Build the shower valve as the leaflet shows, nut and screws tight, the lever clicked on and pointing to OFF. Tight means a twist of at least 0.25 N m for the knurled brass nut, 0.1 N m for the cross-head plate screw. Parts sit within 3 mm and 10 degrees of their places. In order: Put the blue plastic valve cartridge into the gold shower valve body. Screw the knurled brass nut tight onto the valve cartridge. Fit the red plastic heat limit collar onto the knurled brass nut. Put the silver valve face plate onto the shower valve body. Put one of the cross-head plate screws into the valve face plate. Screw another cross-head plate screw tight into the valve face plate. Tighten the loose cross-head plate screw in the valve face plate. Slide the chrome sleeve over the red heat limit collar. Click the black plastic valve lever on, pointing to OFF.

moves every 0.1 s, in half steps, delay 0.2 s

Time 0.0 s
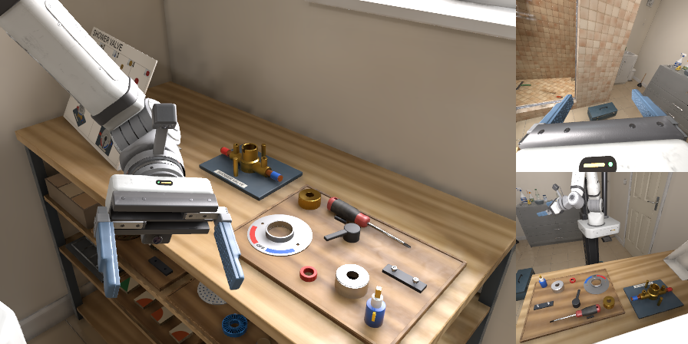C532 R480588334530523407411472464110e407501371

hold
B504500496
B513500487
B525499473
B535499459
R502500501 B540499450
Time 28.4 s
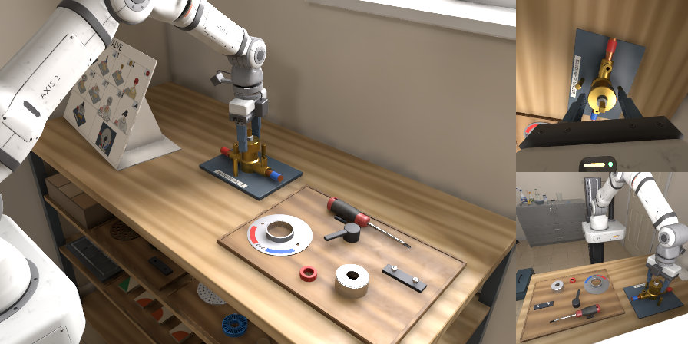C532 R490647514500600500533500594059e442541448

R500498498500382498500
R499498498499382498500
R500500500499382498500
R500500502499380498500
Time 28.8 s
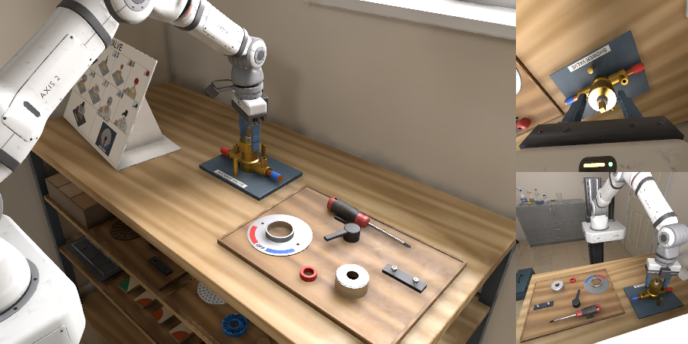C532 R490647514500600500449500586059e442541448

R500500500498380500500
R498500500498382500500
R500500500500382498500
R500498500500382498500
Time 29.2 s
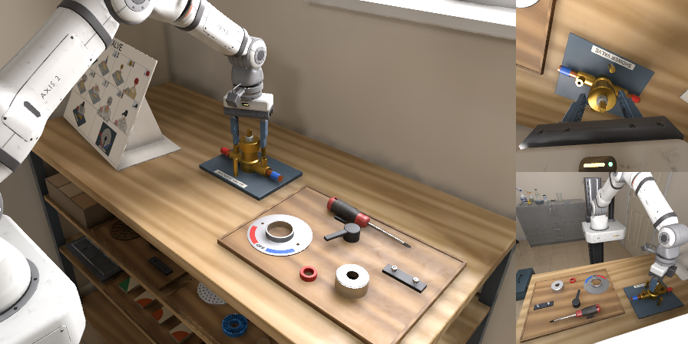C532 R490647514500600500401500516059e442541448

R500498498499382498500
R500500500499382498500
R498500500499382498500
R498500500500382500500
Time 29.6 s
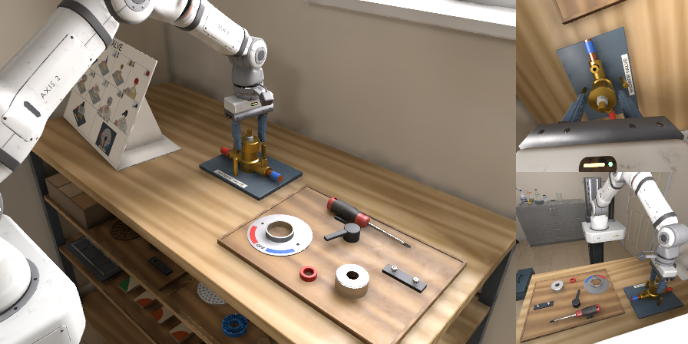C532 R490647514500600500424500435059e442541448

R500500500500382500500
R502500500499382498500
R500500500499386498500
R498498500500404498500
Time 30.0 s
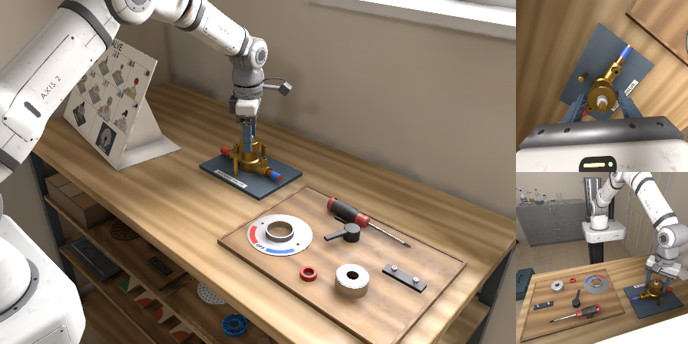C532 R490647514499600500500500400059e443541448

R500498498500426500500
R500498498500458500500
hold
R500500500
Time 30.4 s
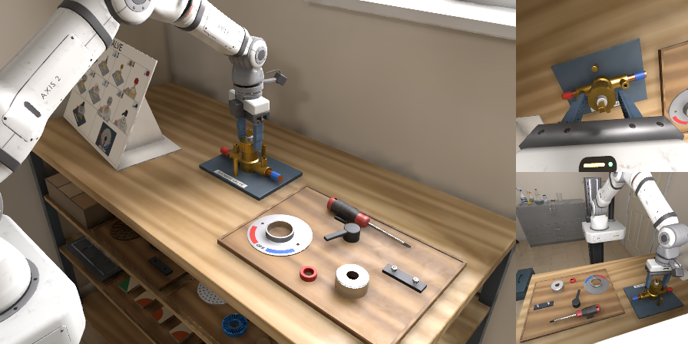C532 R490647514499600500560500420059e443541448

R500500500
R500500500500500500460
R500500500500500500460
R500500500500500500460
R500500500500500500460
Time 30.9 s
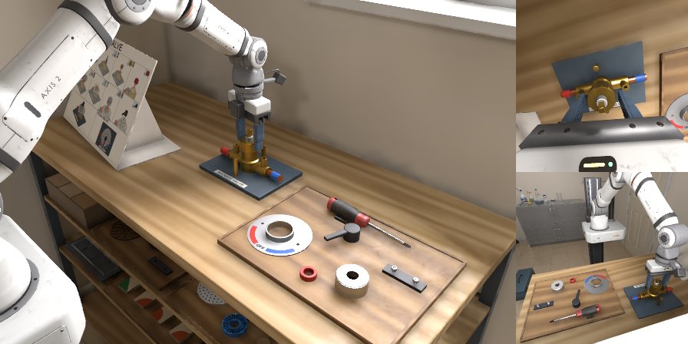C532 R490647514499600500562500422057e443541448

R500500500500500500490
R500500500500500500490
R500500500500506500490
R500500500500532500500
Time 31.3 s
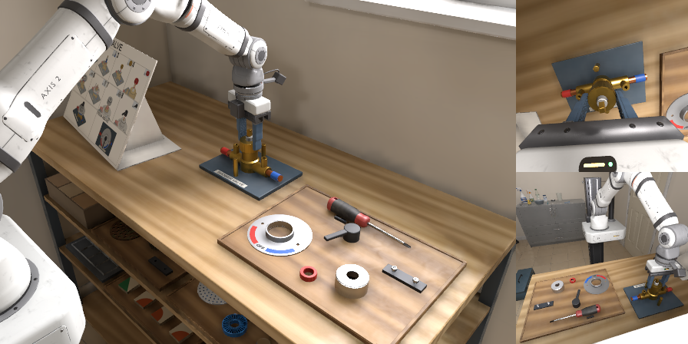C532 R490647514499600500562500422049e443542448

R500500500500562500500
R500500500500588500500
R500500500501608502500
R500500500501616502500
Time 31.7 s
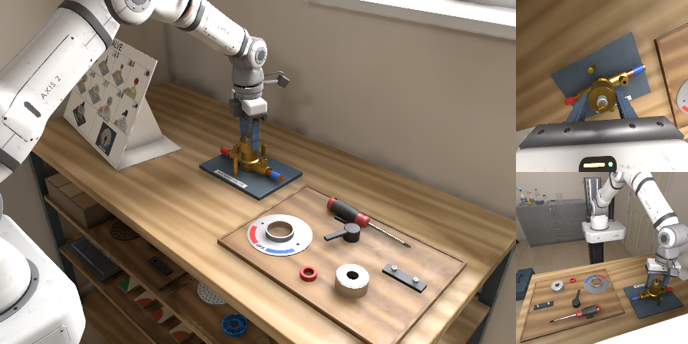C532 R490647514500600500526500403049e442541448

R500500500501618502500
R500500500502618500500
R500500500502620500500
R500500500502620500500
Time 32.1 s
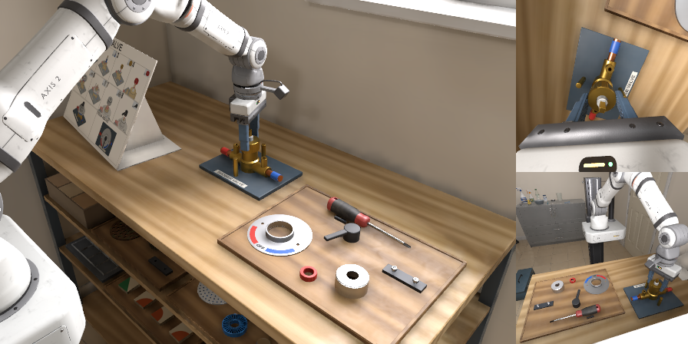C532 R490647514500600500453500412049e443542449

R500500500504618501500
R500500500504618501500
R500500500502618500500
R500500500502618500500
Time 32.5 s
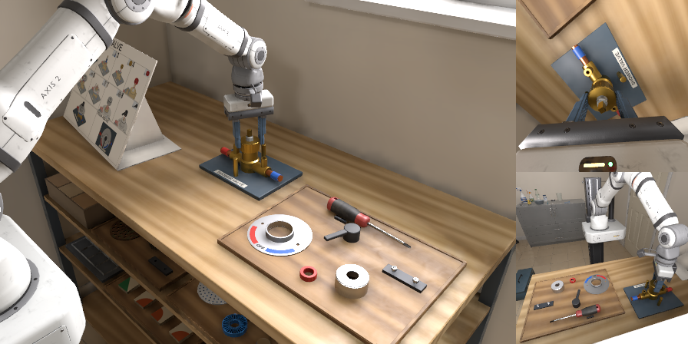C532 R490647514500600500402500479049e442541448

R500500500501618502500
R500500500501618502500
R500500500501618502500
R500500500501620502500
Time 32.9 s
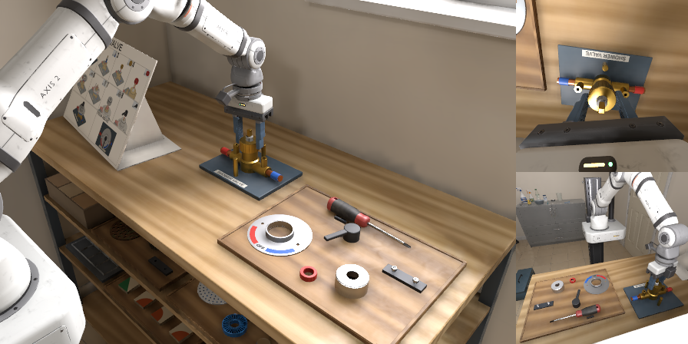C532 R490647514501600500421501561049e442541448

R500500500503620503500
R500500500503618503500
R500500500503618503500
R500500500504618501500
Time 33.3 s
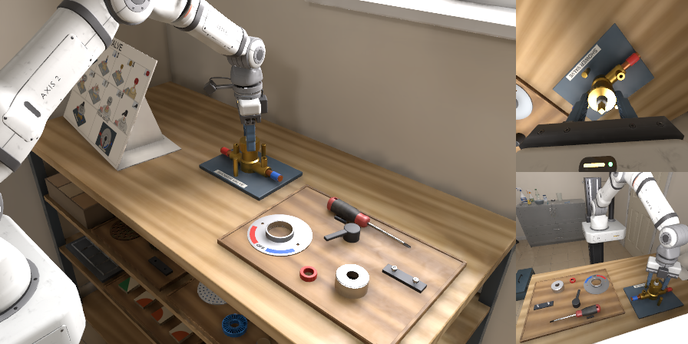C532 R490647514501600499496502600049e442542449

R500500500504618501500
R500500500504618501500
R500500500504620499500
R500500500502620499500
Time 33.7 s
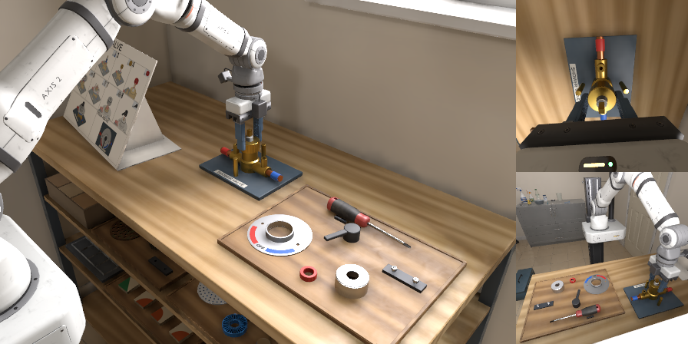C532 R490647514499600498580501559049e443542449

R500500500502614499500
R500500500502596499500
R500500500502572500500
R500500500500540500500
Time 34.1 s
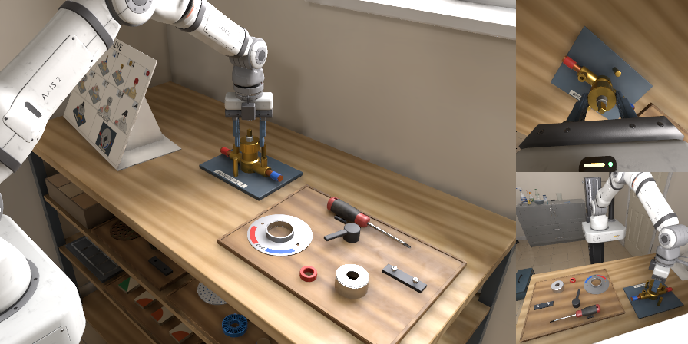C532 R490647514499600499600501490049e443542449

R500500500500514500500
hold
hold
R500500500500500500510
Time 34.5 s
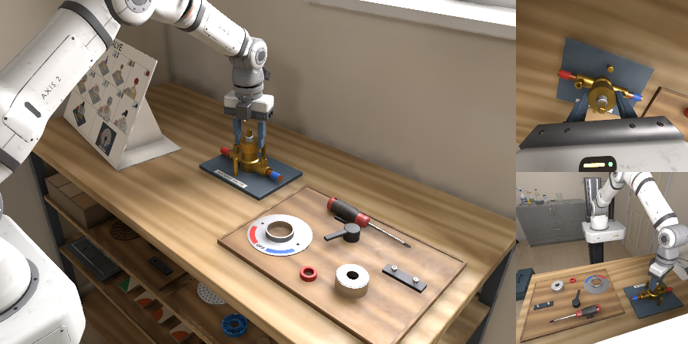C532 R490647514499600500594500465049e443542449

R500500500500494500500
R500500500500470498500
R500498500500440498500
R499498498500412500500
R500500498498392500500
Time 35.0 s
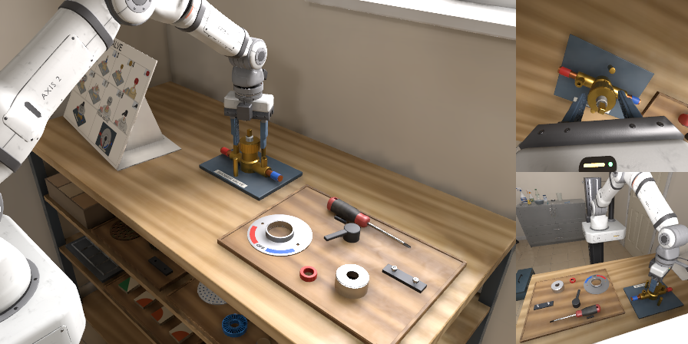C532 R490647514500600500598500480059e443542449

R500500500499384498500
R500500502500382498500
R500498500500382498500
R500500498499382498500
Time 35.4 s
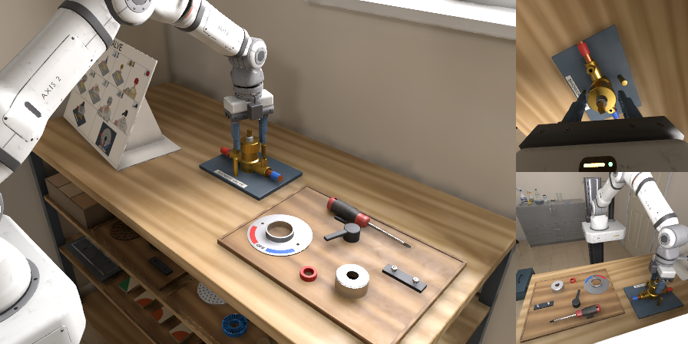C532 R490647514500600500583500555059e442542449

R498500500498382500500
R498500500498382500500
R500500498499382498500
R500498498500382498500
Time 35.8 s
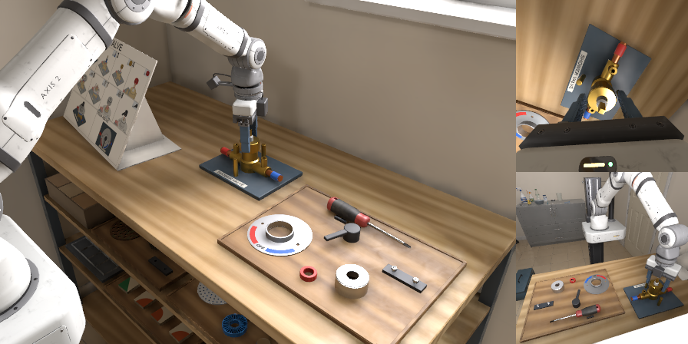C532 R490647514500600500512500599059e442541449

R500498500500382500500
R500500500499382498500
R500500500499382498500
R500498502499382498500
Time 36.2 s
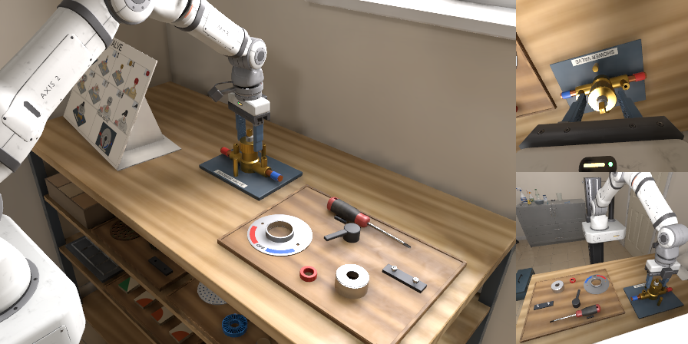C532 R490647514500600500432500573059e442541448

R500498500500382498500
R500500500498382500500
R500500500499382498500
R500500500499382498500
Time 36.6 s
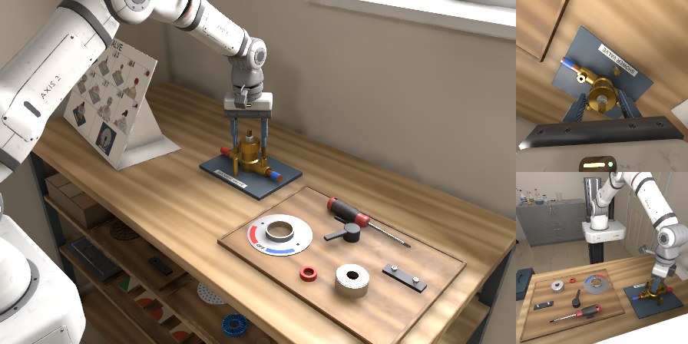C532 R490647514500600501400500495059e442541448

R499500498500382498500
R498500500500382500500
R500500500498382500500
R500500500499382498500
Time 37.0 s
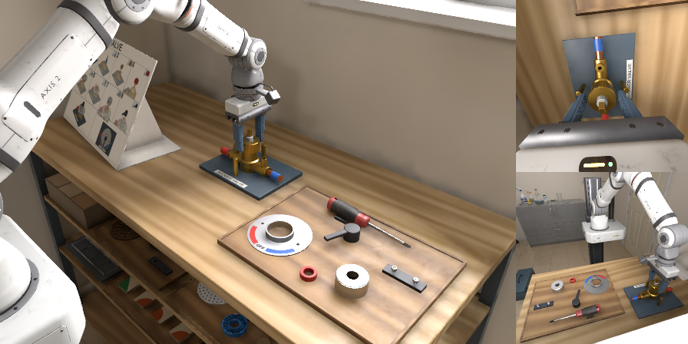C532 R490647514500600501439501421059e442541448

R500498500500382498500
R500498500500384498500
R500500498500402498500
R500500500500428500500
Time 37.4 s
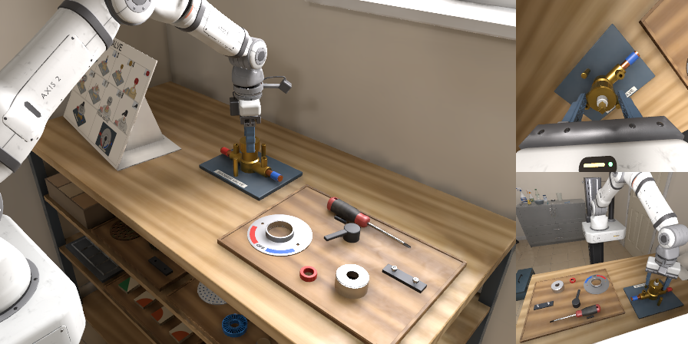C532 R490647514499600500521500402059e443542448

R500498500500460500500
hold
hold
hold
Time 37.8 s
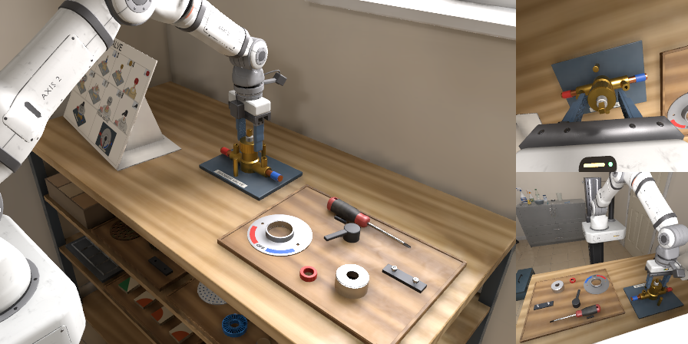C532 R490647514499600500561501421059e443542448

R500500500500500500460
R500500500500500500460
R499500498500500500460
R499500498500500500490
R498500500500516500490
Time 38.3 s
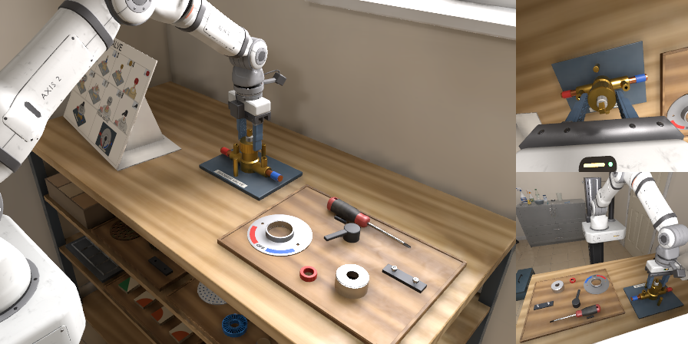C532 R490647514499600500561501421050e443542448

R498500500500546500490
R498500500500576500500
R498500500500600502500
R498500500501614502500
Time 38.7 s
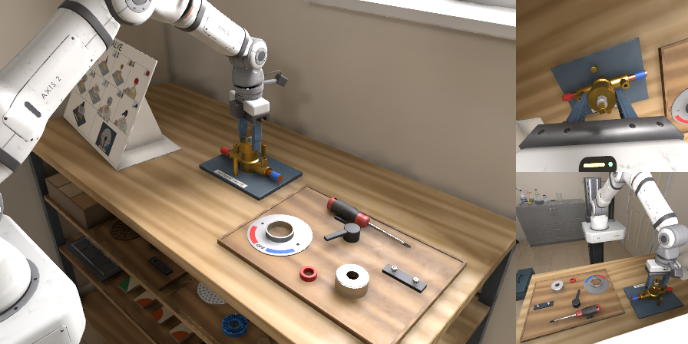C532 R490647514500600500549500413049e443542448

R498500500501618502500
R498500500501618502500
R500500500501618502500
R500500500501620502500
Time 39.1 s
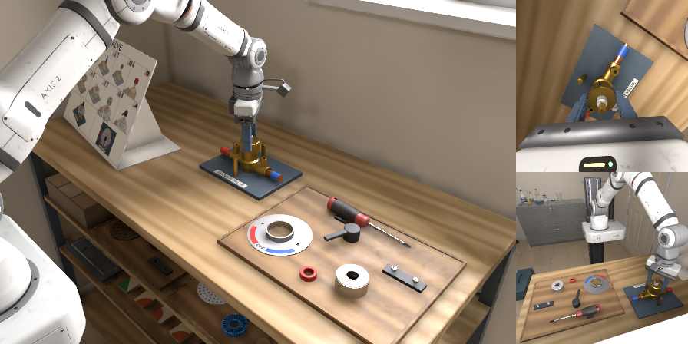C532 R490647514500600500473500404049e442541449

R500500500501620502500
R500500500501618502500
R500500500501618502500
R500500500501618502500
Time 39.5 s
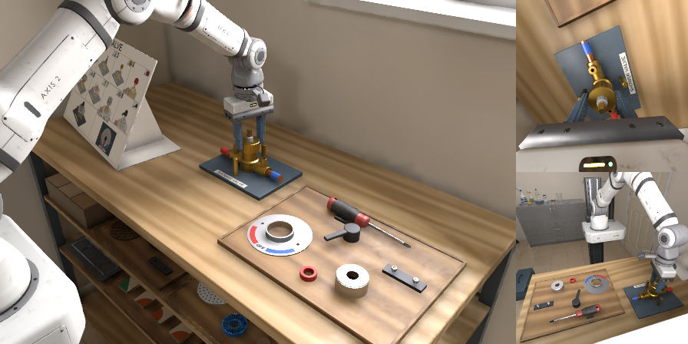C532 R490647514500600500409500459049e442541449

R500500500503618503500
R500500500503618503500
R500500500503618503500
R500500500503620503500
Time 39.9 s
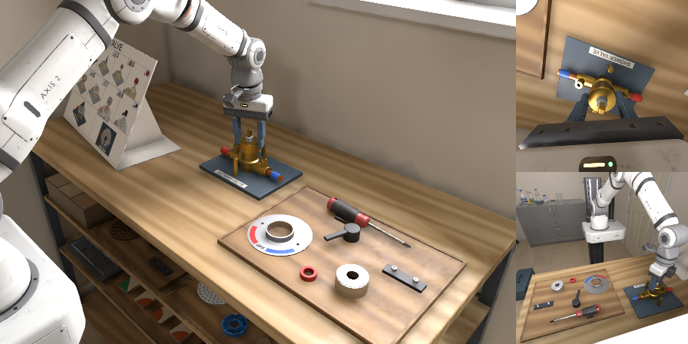C532 R490647514501600500410501543049e442541449

R502500500503620503500
R502500500505618503500
R502500500505618503500
R502500500504618501500
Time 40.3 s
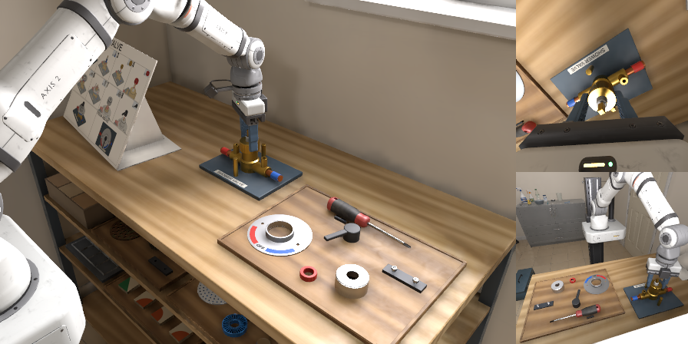C532 R490648514501600498475502597049e442542449

R502500500504618499500
R500500498504618499500
R500500498504620499500
R500500498502620499500
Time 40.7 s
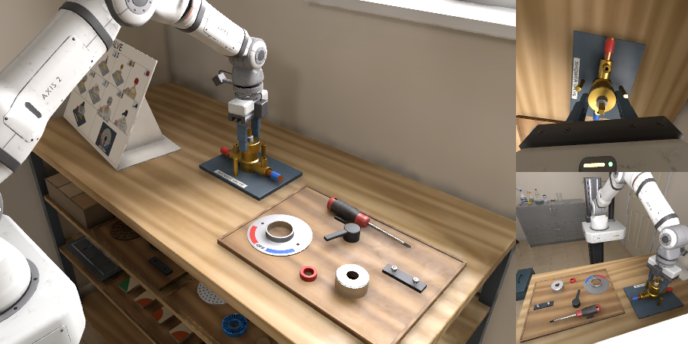C532 R490648514500600498557502582049e443542449

R500500498502618499500
R500500498502606500500
R500500498500586500500
R500500498500556500500
